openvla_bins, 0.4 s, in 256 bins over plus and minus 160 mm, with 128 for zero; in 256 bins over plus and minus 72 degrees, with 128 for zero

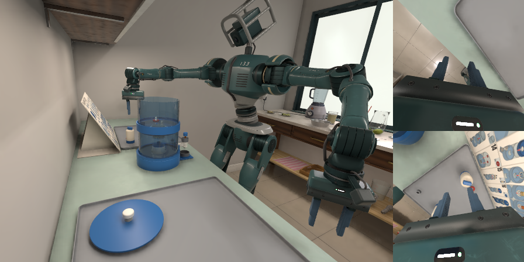R -349 -104 1063, -5 96 28, -98 0 -17, 42. L 308 222 452, -7 96 28, -88 -19 44, 46. Base. Camera 407, 6 -96 -28

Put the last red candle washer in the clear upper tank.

88 164 184 128 138 130 97 128 128 128 128 128 128 107 128 128 128
